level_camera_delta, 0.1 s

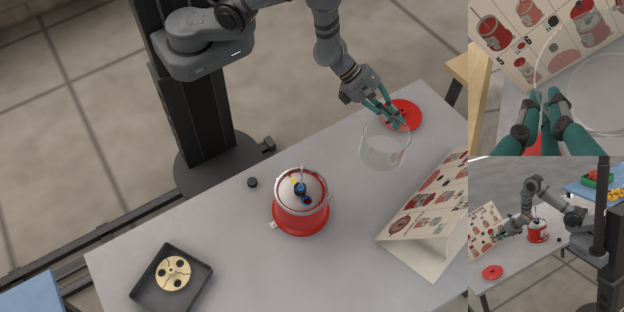R 359 1129 821, 65 63 -41, -54 0 -84, 11. Base. Camera 1305, -9 83 55, 99 11 0

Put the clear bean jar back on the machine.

R466460478499506501489 B500500500
